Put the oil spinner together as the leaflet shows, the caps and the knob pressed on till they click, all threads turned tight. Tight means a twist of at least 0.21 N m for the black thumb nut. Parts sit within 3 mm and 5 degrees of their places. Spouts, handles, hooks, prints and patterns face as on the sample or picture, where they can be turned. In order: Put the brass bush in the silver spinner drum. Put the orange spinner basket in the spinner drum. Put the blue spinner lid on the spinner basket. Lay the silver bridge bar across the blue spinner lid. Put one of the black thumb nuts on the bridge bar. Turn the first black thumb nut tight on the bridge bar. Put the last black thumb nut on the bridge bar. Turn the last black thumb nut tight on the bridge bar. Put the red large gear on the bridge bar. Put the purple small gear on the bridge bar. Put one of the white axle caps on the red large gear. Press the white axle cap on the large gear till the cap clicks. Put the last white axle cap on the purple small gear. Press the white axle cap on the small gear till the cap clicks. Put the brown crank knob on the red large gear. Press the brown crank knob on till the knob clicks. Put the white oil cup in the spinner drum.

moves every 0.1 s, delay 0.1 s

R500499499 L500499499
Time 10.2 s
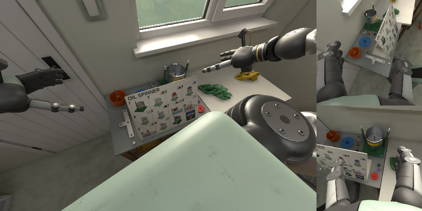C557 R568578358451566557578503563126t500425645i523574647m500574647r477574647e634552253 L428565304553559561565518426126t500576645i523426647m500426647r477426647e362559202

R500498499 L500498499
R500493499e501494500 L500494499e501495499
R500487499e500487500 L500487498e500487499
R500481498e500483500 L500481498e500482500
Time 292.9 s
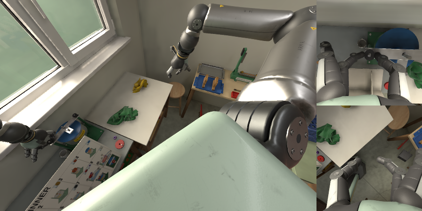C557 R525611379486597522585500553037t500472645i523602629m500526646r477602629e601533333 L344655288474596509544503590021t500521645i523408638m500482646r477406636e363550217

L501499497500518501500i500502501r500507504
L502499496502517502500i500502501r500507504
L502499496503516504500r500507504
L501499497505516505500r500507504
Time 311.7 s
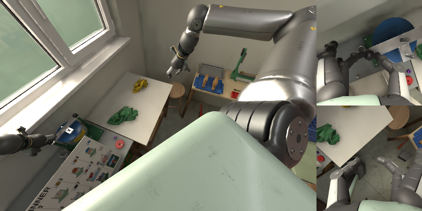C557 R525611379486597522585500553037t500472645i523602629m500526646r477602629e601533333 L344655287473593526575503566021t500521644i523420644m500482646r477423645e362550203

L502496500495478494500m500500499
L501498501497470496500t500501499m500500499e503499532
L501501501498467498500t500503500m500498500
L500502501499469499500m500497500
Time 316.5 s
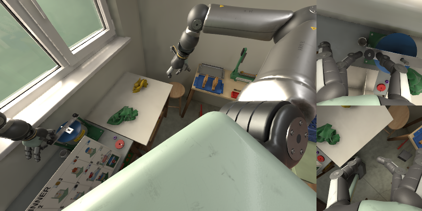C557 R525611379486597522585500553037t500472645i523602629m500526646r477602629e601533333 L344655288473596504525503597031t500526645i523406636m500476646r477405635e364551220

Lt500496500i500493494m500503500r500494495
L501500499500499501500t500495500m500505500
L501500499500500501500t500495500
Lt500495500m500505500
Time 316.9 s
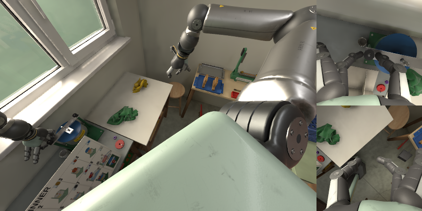C557 R525611379486597522585500553037t500472645i523602629m500526646r477602629e601533333 L344655288472596504524503597025t500523645i523400631m500479647r477398629e364551220

L500500499500502500500t500496499i500498498m500507498r500501500
L500500499500504500500t500487495i500501500m500520492r500505504
L500499498500507500500t500479491i500503503m500532484r500506505
L500499498500512500500t500477489i500505504m500534482r500506505
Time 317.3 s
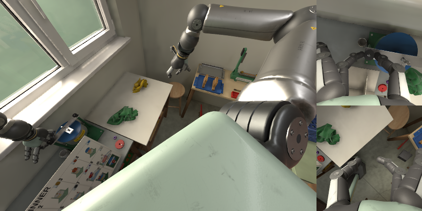C557 R525611379486597522585500553037t500472645i523602629m500526646r477602629e601533333 L344655288472596505529504596021t500520645i523402633m500481646r477400631e364551220

L500499498500516500500t500476489i500505504m500534482r500506505
L500499498500518500500i500505504r500507505
L500499498500518500500i500505503r500507504
L501499498500518501500r500507504
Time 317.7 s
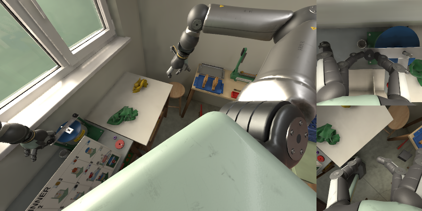C557 R525611379486597522585500553037t500472645i523602629m500526646r477602629e601533333 L343655288474596511549504587020t500520645i523408638m500482646r477408637e363550216

L502499497501518502500i500503502r500507504
L503499496503517503500i500506503r500506504
L504499495505516505500t500477490m500532483r500506503
L504499494506515506500i500504502r500506503
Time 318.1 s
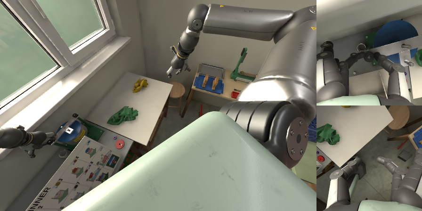C557 R525611379486597522585500553037t500472645i523602629m500526646r477602629e601533333 L343655288474594520569504572019t500519644i523414641m500483646r477416642e363550209

L503499494505512505500t500478490i500505502m500532484r500506503
L503499495502506502500
Li500505502m500531485
hold
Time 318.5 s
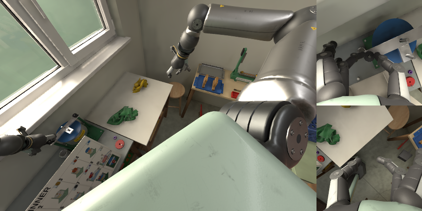C557 R525611379486597522585500553037t500472645i523602629m500526646r477602629e601533333 L344655288472591529577504563019t500520645i523420644m500483646r477422645e362551202

hold
L502498497498498499500t500489496m500516494
L502498497497495497500t500501500i500499500m500501500
L502497498496491495500m500499500e501494519
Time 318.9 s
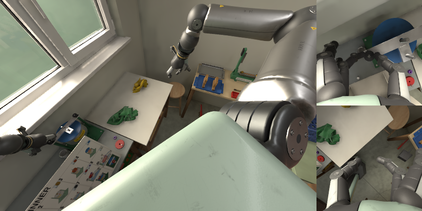C557 R525611379486597522585500553037t500472645i523602629m500526646r477602629e601533333 L344655288473592526576504565021t500521645i523421644m500482647r477422645e362550204

L502497498495484494500
L503497500495468495500t500500499m500500499
L503498501496452495500t500500499m500500499
L502498503499446497500t500503499m500497499
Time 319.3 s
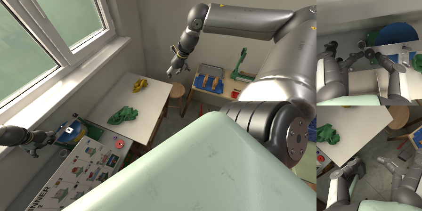C557 R525610380486596522585500553037t500472645i523602629m500526646r477602629e601533334 L344654288473596512549503587025t500523645i523420644m500480646r477422645e363549213

L501499503500443499500t500503500m500497500
L500499502500443500500t500502500m500498500e513507546
L500500501499444500500i500489494m500498500r500488494e517500546
L498501501499444500500i500486492r500486492e519496546
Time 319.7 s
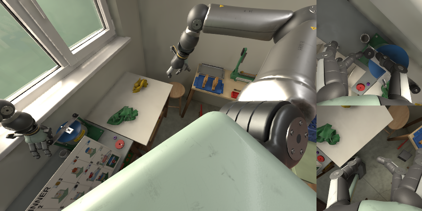C557 R525611379486597522585500553037t500472645i523602629m500526646r477602629e601533333 L344655288477596485458504590029t500525644i523418643m500478646r477420644e368552235

Re498501501 L497501500500448500500i500484489m500499501r500486492e519499539
L497498500500468501500i500488491m500499501r500487491
Li500490493r500489492
L500501496500498500500r500491493
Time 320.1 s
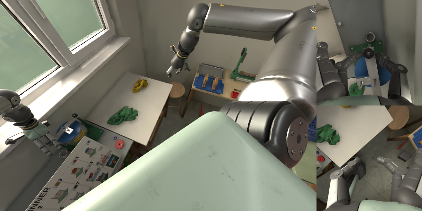C557 R525611379486597522585500553037t500472645i523602629m500526646r477602629e601533333 L343654288486596475419503559030t500525644i523403633m500476647r477405635e373551244

L500499498i500497497
hold
L501500499500501500500t500499501m500502500
L501500499500504500500t500496501i500497497m500505500
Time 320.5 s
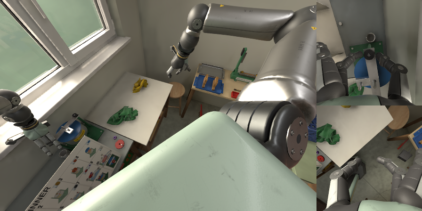C557 R525610379486597522585500553037t500472645i523602629m500526646r477602629e601533333 L343654288486596476419503559031t500525644i523401632m500476647r477398629e373551244

L501500498500507500500t500496500m500505500
L501500498501510500500t500499500m500502500
L501500498501516500500t500494498i500497497m500509497r500501501
L502499498500532500500t500487495i500499500m500520492r500504503
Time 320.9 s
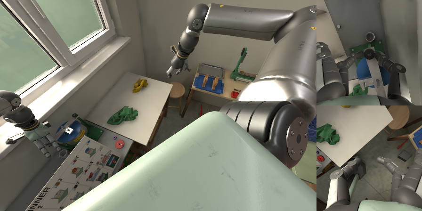C557 R525611379486597522585500553037t500472645i523602629m500526646r477602629e601533333 L343655288483596479430503571024t500522645i523402633m500480647r477398629e371550242

L503499498500549500500t500480492i500503502m500529486r500507506
L503499497500556500500i500505504r500506505e487492469
L502499495501557500500t500481492i500506505m500528487r500506505e485500460
L497498495501557501500t500483493i500507505m500526488r500506505e487498458
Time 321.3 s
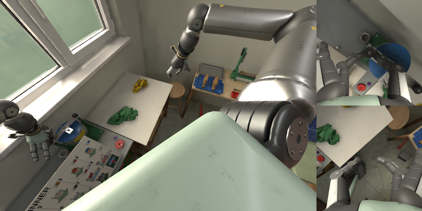C557 R525611379486597522585500553037t500472645i523602629m500526646r477602629e601533333 L345655288473596493490504599016t500518644i523405635m500484645r477404635e367546233

L494499495501556502500t500485494m500524489r500506504e490497458
L491499498505555507500t500489496m500519492r500505503e491503448
L489498501509549511500t500494498i500504503m500512495r500504503e494506445
L489497505509531509500t500498500i500505503m500506498r500505503
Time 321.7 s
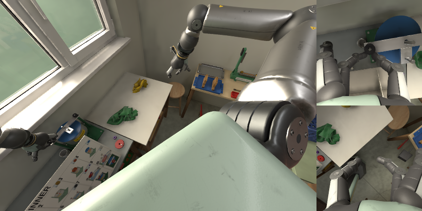C557 R524611380486596522585500553037t500472645i523602629m500526646r477602629e599533335 L345656286473594523572504569007t500514642i523411640m500489644r477411640e361548208

L491497508505511504500t500501501i500503502m500502500
Lt500501500i500499499m500500501r500501500
Lt500501500m500499501r500499499
L500500501500500500500t500502501i500496497m500499501
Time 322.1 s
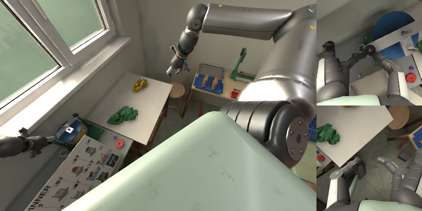C557 R524611380486597522585500553037t500472645i523602629m500526646r477602629e599533335 L345656286473592528579504561014t500517643i523413641m500486645r477414641e361548204

Lr500498499
Lr500497498
hold
Li500499499r500497498
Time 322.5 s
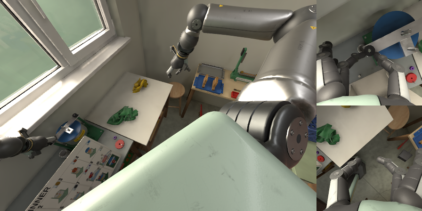C557 R525611380486597522585500553037t500472645i523602629m500526646r477602629e601533334 L346656285473592528579505561016t500519644i523411639m500484646r477412640e362548203

L501499499500500500500
Lt500499499i500499499
Lt500498499m500503499
hold
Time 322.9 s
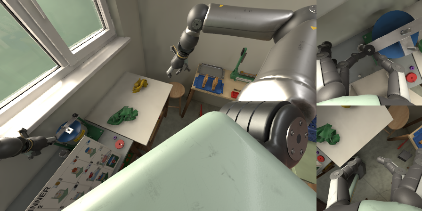C557 R525610380486597522585500553037t500472645i523602629m500526646r477602629e601533334 L346656285473592528579505561016t500518644i523410638m500484646r477410639e362548202

Lt500498500
L499498501500499500500t500499500m500502500
L495497505500496499500t500501500m500501500
L494496508499492498500m500499500e500504514
L494495507497488496500t500501500e500506518
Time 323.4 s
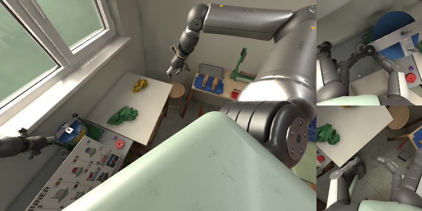C557 R525610380486597522585500553037t500472645i523602629m500526646r477602629e601533334 L345656286473593527578504562016t500518644i523410638m500485646r477410639e362548204

L496496505496483495500m500499500
L499498503496475495500t500500499
L500499502497469496500t500503499m500498499
L500501501499466498500t500507500i500495496m500494500r500495496
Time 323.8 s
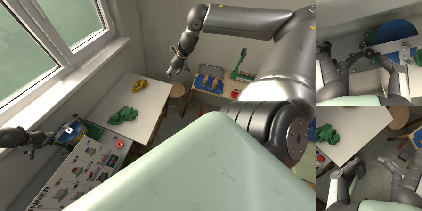C557 R525611380486597522585500553037t500472645i523602629m500526646r477602629e601533334 L344654287474595515560503580023t500521644i523410638m500480647r477410639e362549212

L500502499500471499500t500508500i500491494m500494499r500491494
L500501498500484500500t500505501m500495500r500491493
Lt500502500i500493495m500498500r500493494
Lt500500501i500497497r500495496
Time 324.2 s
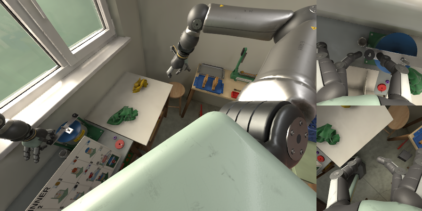C557 R525611379486597522585500553037t500472645i523602629m500526646r477602629e601533333 L344655287472596504525503597035t500528644i523401633m500474646r477402633e364551219

Li500498498
Lt500498500i500498498m500502500
L501500500499501500500t500495500m500505500
Lt500495500m500508501
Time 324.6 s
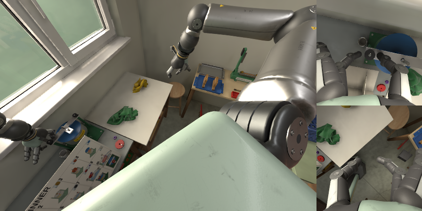C557 R525610379486597522585500553037t500472645i523602629m500526646r477602629e601533333 L344655288472596504525503597036t500528645i523401632m500474646r477397629e364551220

L501500499500501500500t500495500m500504500
L500499499500502500500t500495500m500504500
L500499499500503500500t500495500m500504500
L500499499500506500500t500498499m500505499
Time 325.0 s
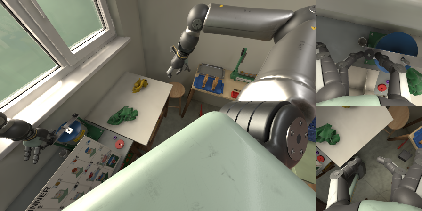C557 R525611379486597522585500553037t500472645i523602629m500526646r477602629e601533333 L344655288473596504527504596024t500522645i523400631m500480647r477397629e364551220

L500499498500511500500t500489496i500500499m500518493r500502502
L500500498500515500500t500481492i500503502m500530485r500505505
L500499498501517500500t500477490i500506505m500534482r500508506
L501499498501517500500t500476489i500505504m500534482r500507506
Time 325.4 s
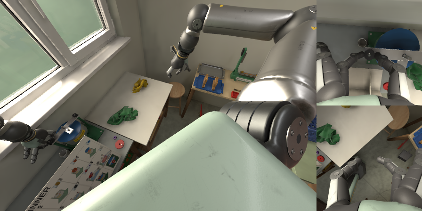C557 R525611379486597522585500553037t500472645i523602629m500526646r477602629e601533333 L344655288473596507541504591021t500521645i523403634m500482646r477399631e363551217

L500499499501518501500i500504503r500506505e499496491
L499499499501518502500i500503502r500507505
L498499500503517504500t500478490i500503502
L498498501505516505500
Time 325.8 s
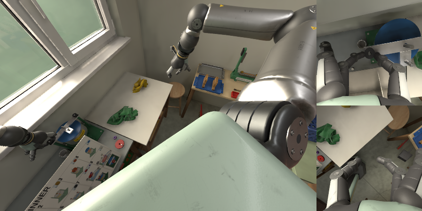C557 R525610380486597522585500553037t500472645i523602629m500526646r477602629e601533334 L344655287476596515563504578018t500519644i523409639m500483646r477408638e362549212

L498498501507515506500i500502501r500504502
L497498501507512505500i500502501r500504502
L497498502504507503500i500503502r500504502
Li500504502r500505502
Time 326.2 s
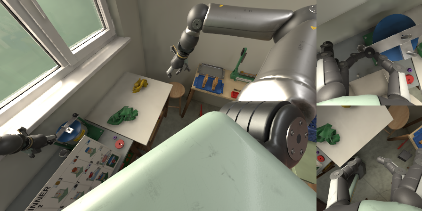C557 R525610380486597522585500553037t500472645i523602629m500526646r477602629e600533334 L344656287473592528578503563018t500520644i523412640m500483645r477415642e362550203

hold
Li500502501r500505502
L498497503501499500500t500486495m500521492r500501501
L498496503499497499500t500498499i500499499m500504499r500498499
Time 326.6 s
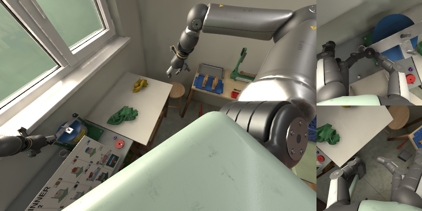C557 R524610380486597522585500553037t500472645i523602629m500526646r477602629e600533334 L344656287473592528578504562019t500520644i523416642m500483645r477419644e362550202

L498495504498494498500t500501500i500499499m500499500
L498495504496489496500
L499496503495483495500t500500499i500499500
L501497502496475495500t500501500m500500499
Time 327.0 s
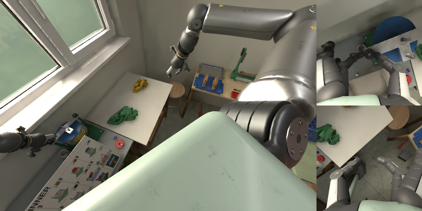C557 R525610380486597522585500553037t500472645i523602629m500526646r477602629e601533334 L344654288475594521570503571023t500522644i523415642m500480646r477418643e362549209

L502499501497470497500t500502500m500499500
L502501500498467498500t500502500m500499499
L501502500500472499500e504502525
L500501500500485500500t500501500
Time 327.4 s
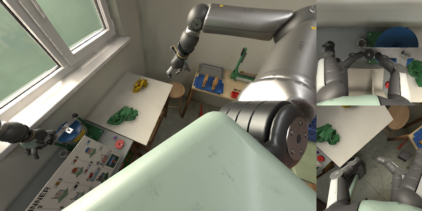C557 R525610379486597522585500553037t500472645i523602629m500526646r477602629e601533333 L344654288473596507538504593026t500523644i523414642m500479646r477417643e363550218

Li500498499m500499500r500497499
Li500495497m500499501r500494497
L500499498500500500500i500494496r500493496
Li500494496m500499501r500489493
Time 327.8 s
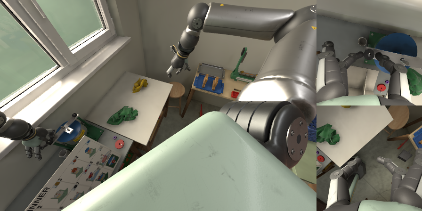C557 R525610379486597522585500553037t500472645i523602629m500526646r477602629e601533333 L344654288473596503525504597028t500524644i523412641m500478645r477414641e364549221

Lt500499501i500488490m500501501r500485489
Lt500497501m500504501
Lm500505500
Lt500495500m500505500
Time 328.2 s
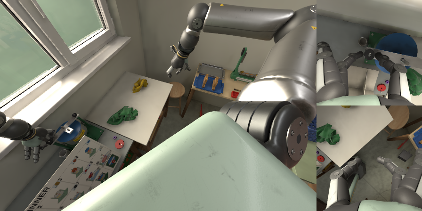C557 R525610379486597522585500553037t500472645i523602629m500526646r477602629e601533333 L344654288473596503525504597025t500523645i523402634m500479647r477399631e364549221

L500500498501502500500t500495498m500508497
L500500498501503500500t500487495i500499499m500521491r500503502
L500499498500506500500t500479490i500502502m500532483r500506505
L501499498500512500500t500477490i500505504m500533483r500506505
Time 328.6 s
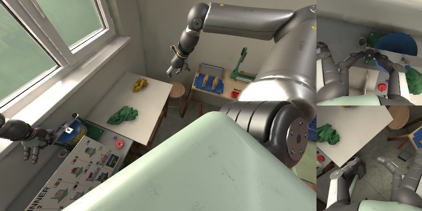C557 R525610379486597522585500553037t500472645i523602629m500526646r477602629e601533333 L344654288473596504527503596021t500521645i523402633m500482646r477399630e364550220

L501499498500516501500t500476489i500506504m500533482r500506505
L501499498500517501500i500506504r500506505
L500499498500517500500i500505504r500507505
L500499498501518500500i500507504r500507504
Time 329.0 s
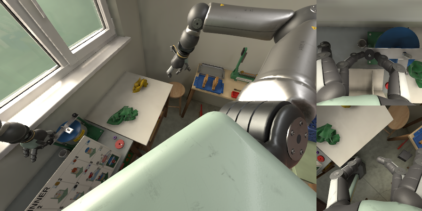C557 R525610379486597522585500553037t500472645i523602629m500526646r477602629e601533333 L344655288473596510546504589020t500520644i523409638m500483646r477406636e363549216

L501499498502518502500
L501499498503517504500i500504502r500505503
L501499497504517505500i500504502r500507504
L501499497505516506500i500505502r500507504
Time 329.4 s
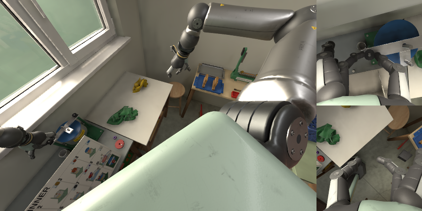C557 R525610379486597522585500553037t500472645i523602629m500526646r477602629e601533333 L344655287474595518565503576020t500521644i523415642m500482646r477413641e362549210

L498498499506513505500
L498498501504507503500i500504502m500533483
hold
hold
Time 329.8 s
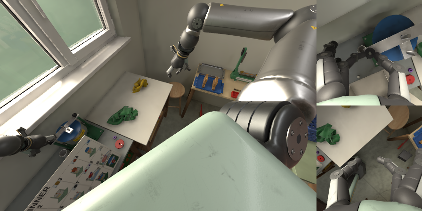C557 R525610380486597522585500553037t500472645i523602629m500526646r477602629e601533334 L344655287473592528578504563018t500520644i523420644m500484645r477419644e362550202

L498496502500498499500t500486495m500520492
L498495503498495498500t500498499i500499500m500504499
L498495503496490496500t500501500i500499499m500499500
L498494503495485495500
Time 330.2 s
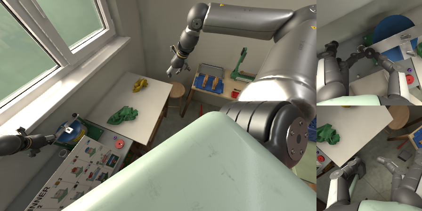C557 R525610380486597522585500553037t500472645i523602629m500526646r477602629e601533334 L344655287474593525575504566021t500521644i523421645m500482646r477420644e362549206

L499495503496477495500t500500499
L500498502497470496500t500500499m500500499
L500501501498466497500t500502500m500498500e504503532
L500502500499469499500
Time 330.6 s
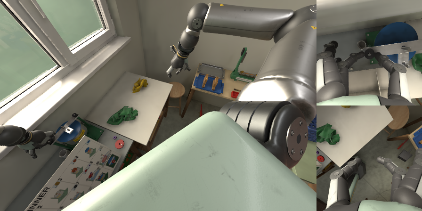C557 R525610380486597522585500553037t500472645i523602629m500526646r477602629e601533333 L344653287474596512552503586023t500522644i523421644m500481646r477420644e363549214

L500501500500481500500m500498500
L500500499500493501500
Li500496498r500496498
L501499498500500500500i500489494m500498500r500487492
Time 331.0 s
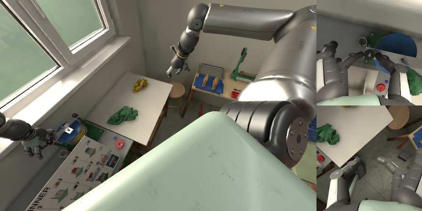C557 R525610379486597522585500553037t500472645i523602629m500526646r477602629e601533333 L344654288472596503524504597026t500524644i523420644m500479646r477420644e364550220

Lt500500501i500478485m500500501r500478485
L500500499t500496501i500481487m500503501
L500501500500501500500
L500500500500502500500t500495500m500505500
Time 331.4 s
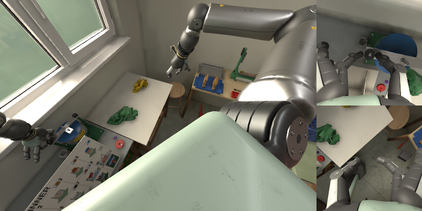C557 R525610379486597522585500553037t500472645i523602629m500526646r477602629e601533333 L344655288472596503524504597025t500523645i523400631m500480647r477399631e364551220

L500500499500502500500t500494498i500499500m500509497r500500499
L500499498501503500500t500486494i500505504m500522490r500503503
L500499498501505500500t500479490i500506505m500533483r500506505
L501499498500510500500i500509507m500530484r500506505
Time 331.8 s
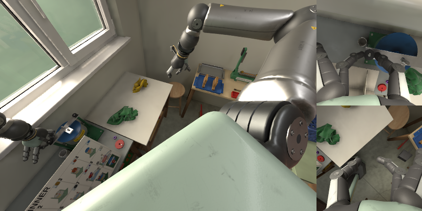C557 R525610379486597522585500553037t500472645i523602629m500526646r477602629e601533333 L344655288473596505528503596020t500520645i523401632m500482646r477399631e364550219

L501499498500514500500t500479490i500505504m500531484r500506505
L501499498500516500500t500479490i500503502m500532483r500506505
L501498498500517500500r500507505
L500499498501517501500i500501501
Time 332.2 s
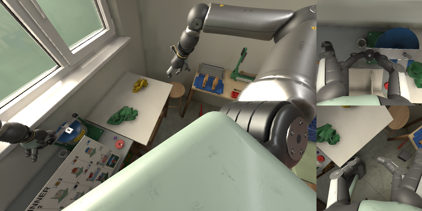C557 R525610379486597522585500553037t500472645i523602629m500526646r477602629e601533333 L344655288474596509544503590019t500520644i523410639m500483645r477405636e363550216

L500499498501517501500i500503502
L500499498501513502500
L501499499501508502500
L501499499500499500500
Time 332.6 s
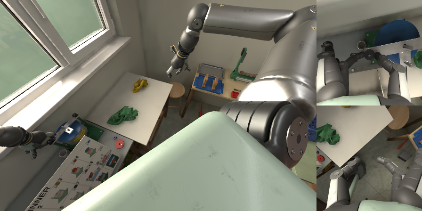C557 R525610379486597522585500553037t500472645i523602629m500526646r477602629e601533333 L344655288475595516563503577020t500521645i523412641m500483645r477415642e362550211

hold
Lt500477490m500531484
L501499499500502500500
hold
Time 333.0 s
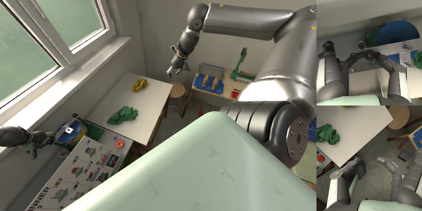C557 R525610379486597522585500553037t500472645i523602629m500526646r477602629e601533333 L344655287475596515561503579020t500521644i523413641m500483645r477415642e362550211

Lt500480491m500527487
Lt500491497m500512496r500499499
Lt500501500m500500501r500499500
Lm500499500
L500499499t500501500r500498499
Lm500500499
